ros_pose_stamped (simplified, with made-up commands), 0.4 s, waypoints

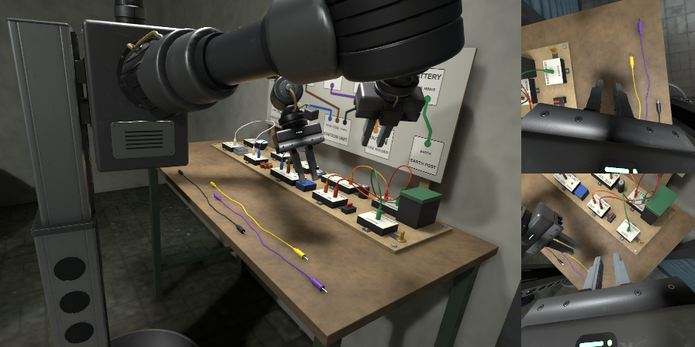R 470 -346 274, 27 46 -85, 87 -50 0, 20. L 405 -228 156, 12 -45 -88, -95 21 -24, 20. Base. Camera -32 -836 415, 43 84 -33, 90 -43 6
right_pose: {position: {x: 0.4698, y: -0.3460, z: 0.2742}, orientation: {x: -0.831, y: -0.483, z: -0.239, w: 0.137}}
right_gripper: {position: 0.0199}
left_pose: {position: {x: 0.4053, y: -0.2284, z: 0.1565}, orientation: {x: 0.588, y: -0.772, z: 0.225, w: 0.090}}
left_gripper: {position: 0.0199}
base: {forward: 0.0000, left: 0.0000, turn_left: 0.000}

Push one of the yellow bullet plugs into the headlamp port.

right_pose: {position: {x: 0.4698, y: -0.3458, z: 0.2742}, orientation: {x: -0.831, y: -0.483, z: -0.239, w: 0.137}}
left_pose: {position: {x: 0.3525, y: -0.2970, z: 0.0995}, orientation: {x: 0.688, y: -0.625, z: 0.277, w: 0.242}}
